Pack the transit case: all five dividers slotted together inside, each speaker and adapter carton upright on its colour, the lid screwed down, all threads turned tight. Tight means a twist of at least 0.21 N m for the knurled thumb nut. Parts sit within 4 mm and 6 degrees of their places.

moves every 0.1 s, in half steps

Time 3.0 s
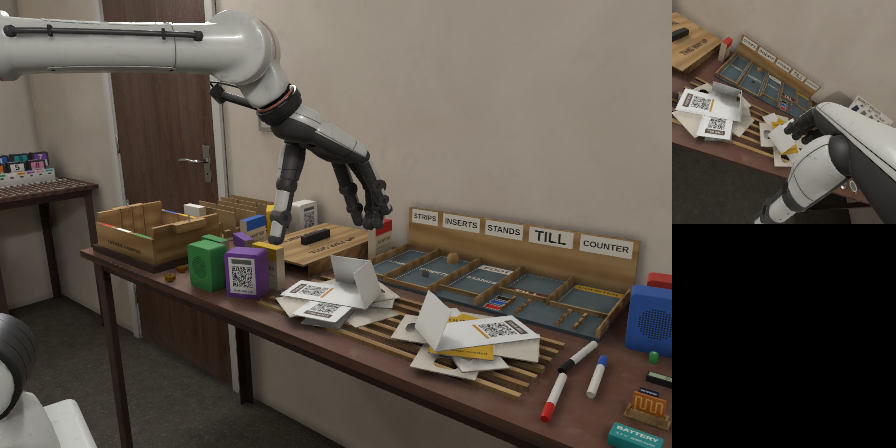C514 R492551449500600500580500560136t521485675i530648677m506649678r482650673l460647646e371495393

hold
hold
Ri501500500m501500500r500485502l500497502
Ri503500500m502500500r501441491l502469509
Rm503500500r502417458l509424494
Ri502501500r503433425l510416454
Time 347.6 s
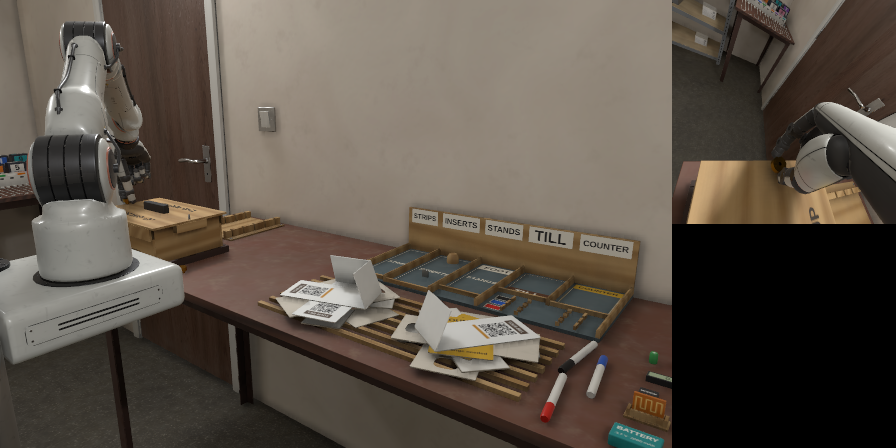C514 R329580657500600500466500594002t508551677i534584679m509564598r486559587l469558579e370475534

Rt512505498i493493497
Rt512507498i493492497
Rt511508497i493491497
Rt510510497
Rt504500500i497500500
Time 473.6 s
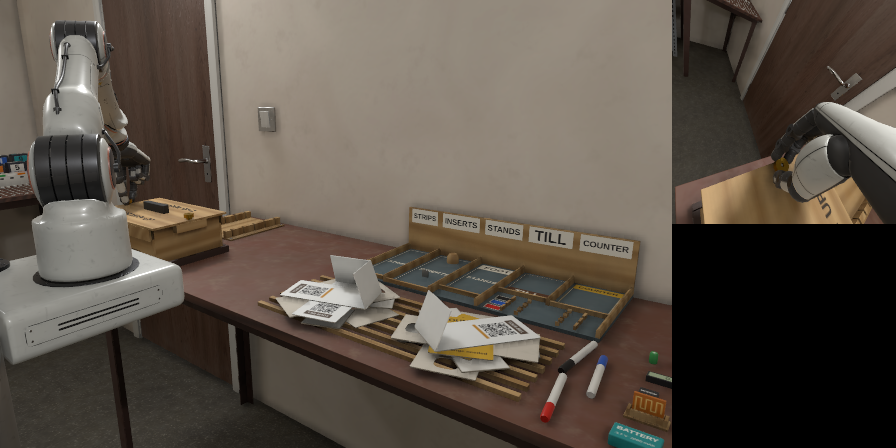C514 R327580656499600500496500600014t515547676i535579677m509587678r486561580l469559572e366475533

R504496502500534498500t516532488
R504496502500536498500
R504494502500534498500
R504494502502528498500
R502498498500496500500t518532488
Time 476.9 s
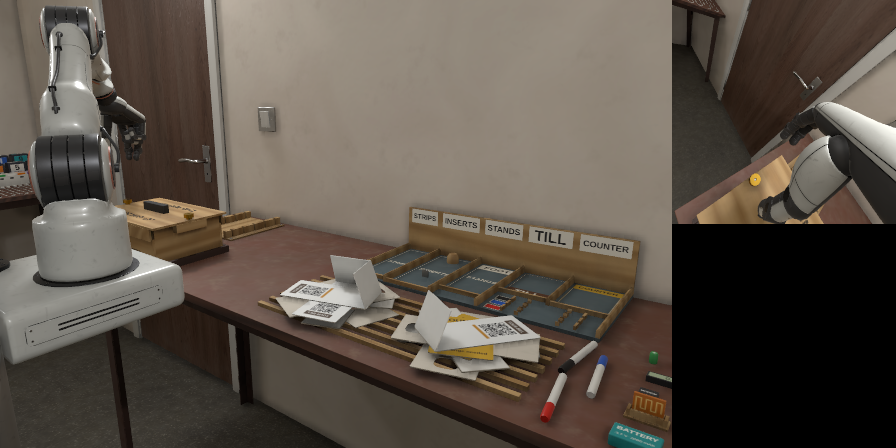C514 R327548657499600500516500599110t521501676i534632678m509633678r486557594l470555584e365469527

done
